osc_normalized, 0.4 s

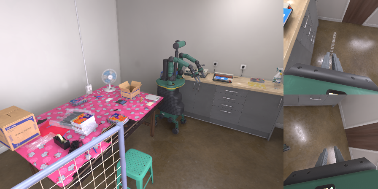R 494 -162 1069, 61 -3 -79, 79 -3 61, 26. L 491 153 1067, 57 -4 -82, -8 -100 -1, 11. Base. Camera 1041 -2479 1865, -52 75 -41, 82 57 0

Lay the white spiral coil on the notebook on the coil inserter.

[0.000, 0.000, 0.000, 0.000, 0.000, 0.000, 0.52, 0.000, 0.000, 0.000, 0.000, 0.000, 0.000, 0.84, 0.657, -0.043, 0.060]
